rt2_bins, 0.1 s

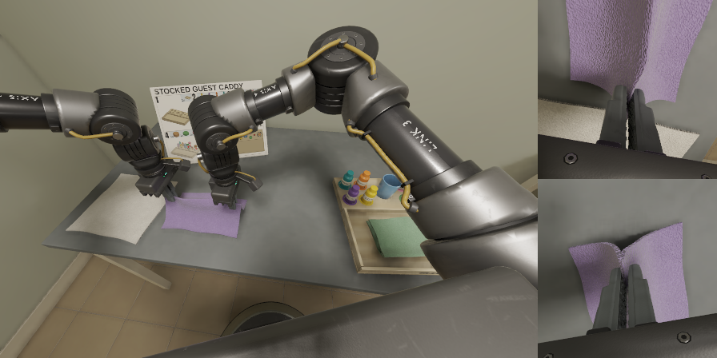R 455 30 82, 0 0 -100, -94 34 0, 5. L 522 217 81, 0 0 -100, -94 34 0, 4. Base. Head -11 49. Camera 127 -15 554, 65 -13 -75, -20 -98 0

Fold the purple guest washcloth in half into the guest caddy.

0 128 128 136 128 128 128 255 128 128 136 128 128 128 255 128 128 128 128 128
